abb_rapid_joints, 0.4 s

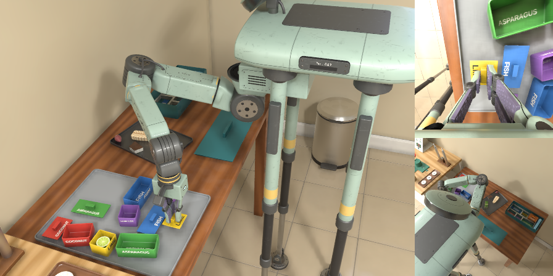R joints -13 107 -88 122 -74 83 44, 328 393 58, 1 0 -100, 100 1 1, 11. Torso joints 565. Base. Camera -110 1132 961, 32 -74 -60, -93 -36 -5
MoveAbsJ [-13.3,107.5,-88.4,121.7,-74.3,82.6,43.6], vmax, fine, tool0;
g_MoveTo 11.2;
Set_torso [565.1];
Set_base [0.0,0.0,0.0];

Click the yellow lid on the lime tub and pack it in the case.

MoveAbsJ [-13.8,107.4,-88.2,106.9,-73.0,87.1,29.9], vmax, fine, tool0;
g_MoveTo 0.0;
Set_base [-0.1,0.1,0.0];
